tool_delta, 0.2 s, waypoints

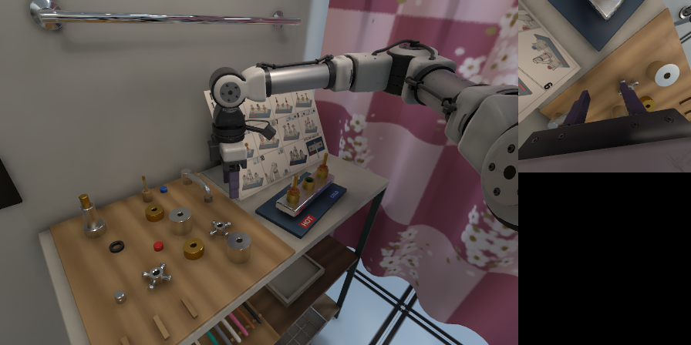R -48 354 507, 2 100 -1, 31 -1 -95, 55. Base. Camera 451, 3 53 85, 100 -5 0

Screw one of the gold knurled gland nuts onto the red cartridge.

R457531502501499468500
